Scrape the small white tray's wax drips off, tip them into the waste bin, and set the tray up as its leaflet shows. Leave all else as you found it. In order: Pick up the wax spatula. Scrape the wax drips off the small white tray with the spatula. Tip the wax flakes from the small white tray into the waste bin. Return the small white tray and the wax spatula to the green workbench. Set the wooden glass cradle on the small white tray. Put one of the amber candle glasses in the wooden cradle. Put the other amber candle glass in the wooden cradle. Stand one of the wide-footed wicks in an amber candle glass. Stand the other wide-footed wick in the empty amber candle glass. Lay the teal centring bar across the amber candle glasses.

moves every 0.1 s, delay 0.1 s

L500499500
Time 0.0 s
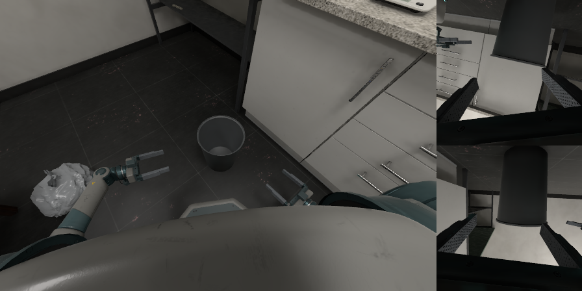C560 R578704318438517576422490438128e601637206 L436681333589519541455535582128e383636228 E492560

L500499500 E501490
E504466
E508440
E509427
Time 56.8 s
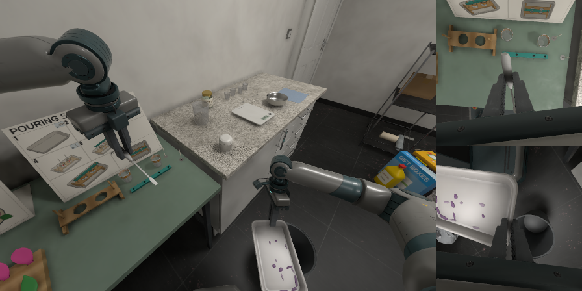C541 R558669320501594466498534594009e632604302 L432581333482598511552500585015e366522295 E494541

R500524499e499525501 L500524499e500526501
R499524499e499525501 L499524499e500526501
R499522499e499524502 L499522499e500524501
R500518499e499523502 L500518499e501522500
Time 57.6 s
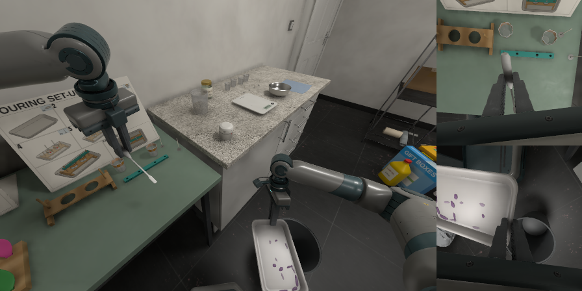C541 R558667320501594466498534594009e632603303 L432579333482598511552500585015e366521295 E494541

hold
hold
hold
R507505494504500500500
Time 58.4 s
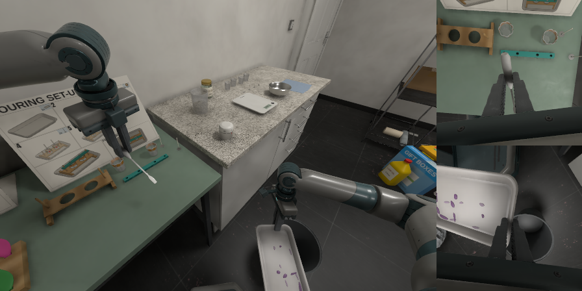C541 R565674315501598480498520598009e642601292 L432579333482598511552500585015e366521295 E494541

R548529489522500501500
R550527501522500500500
R550525513522500500500
R549523526522500500500
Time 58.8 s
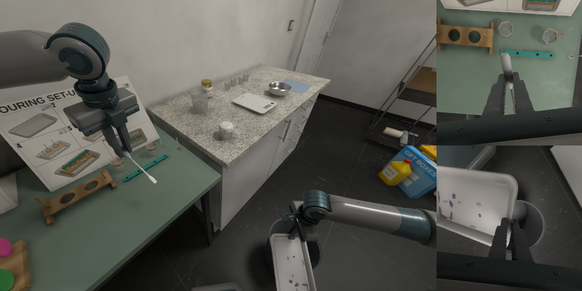C541 R583684315500600508498492600009e655591274 L432579333482598511552500585015e365521295 E494541

R547520535522500500500
R544517542523500500500
R542514546523500500500
R540513548523500500500
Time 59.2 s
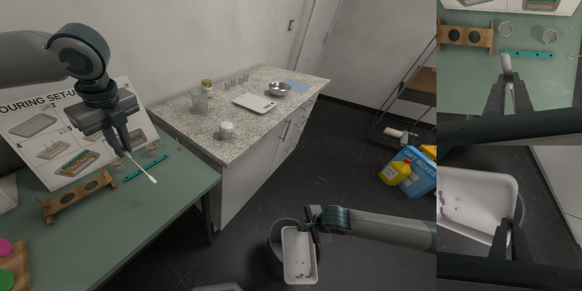C541 R599691329499594535498465594009e661585265 L432579333482598511552500585015e365521295 E494541

R538511547522500500500
R532509541519500500500
R525506531515500500500
R514503519
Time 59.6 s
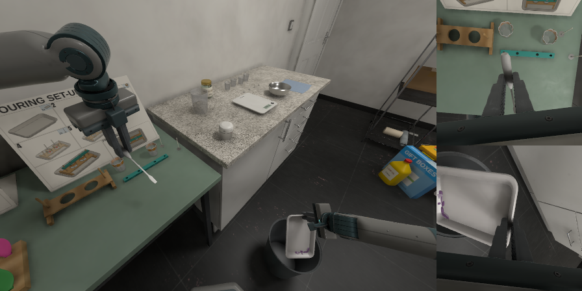C541 R610695342498584554498446584009e661585262 L432579333482598511552500585015e365521295 E494541

hold
hold
hold
hold
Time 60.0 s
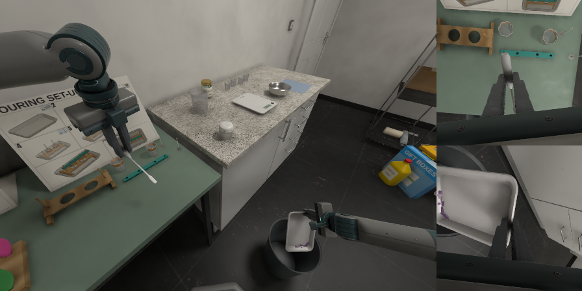C541 R612695346499581558498442581009e661586262 L432579333482598511552500585015e366521295 E494541

R500499499501500500500
hold
R500504498502500500500
R500512495503500500500
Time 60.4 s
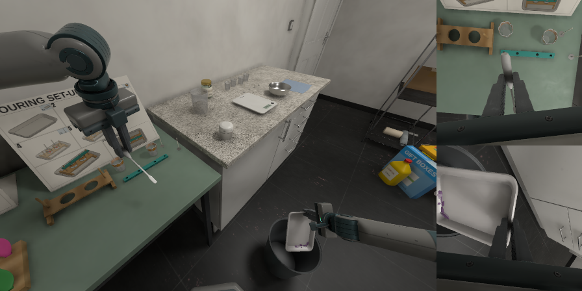C541 R612696346498581559498441581009e661587261 L432579333482598511552500585015e365521295 E494541

R500525491506500500500
R499537486509501500500
R499546483511501500500
R499549481513500500500e480550472
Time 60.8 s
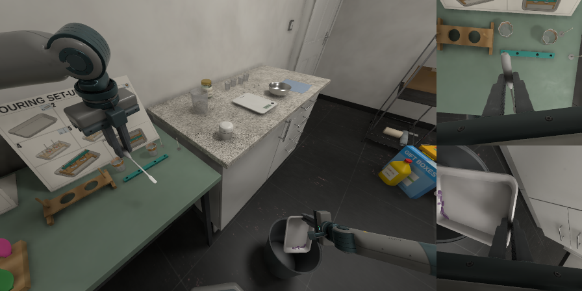C541 R612708342499575567499433575009e657598256 L432579333482598511552500585015e365521295 E494541

R500550480513500500500
R499550479513500500500
R500550478512501500500
R500550478512501500500e461552468
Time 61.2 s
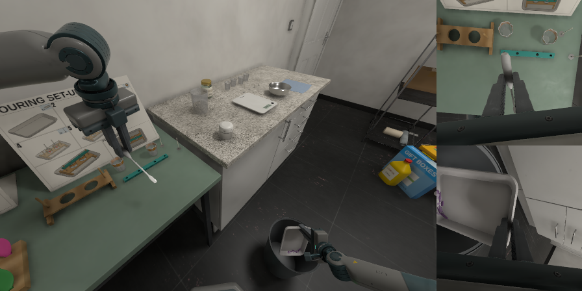C541 R612723337498564577499423564009e651611247 L432579333482598511552500585015e365521295 E494541

R501544477513501500500e461546475
R500535475514500500500
R500522474515500499500
R499511472517500499500
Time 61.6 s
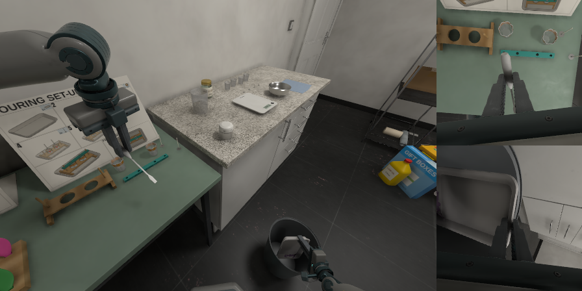C541 R613739327498549587499413549009e635631236 L432579333482598511552500585015e366521295 E494541

R499503473518500500500
R499498473519500501500
R499494477519500500500
R499492479518500500500
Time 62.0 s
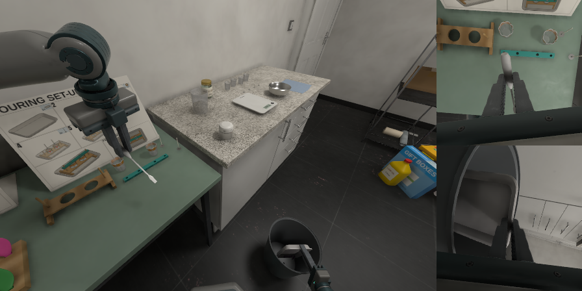C541 R613740318498527596500404527009e624640233 L432579333482598511552500585015e366521295 E494541

R499491482518500500500
R500490484517500500500
R499491487515501500500
R500492490512501500500
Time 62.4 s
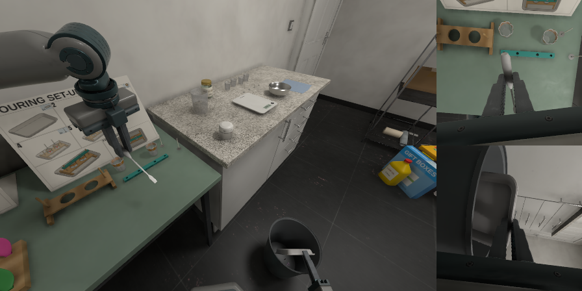C541 R613737312497507600500400507009e611648234 L432579333482598511552500585015e366521295 E494541

R499494494508501500500
hold
R501495500
R501491504498500500500
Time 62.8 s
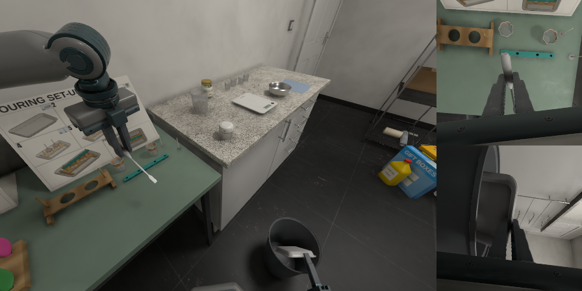C541 R613735311498500600500400500009e604652236 L432579333482598511552500585015e366521295 E494541

R501486507496500500500
R500480510493499500500
R499474512492499500500
R499470514490499500500
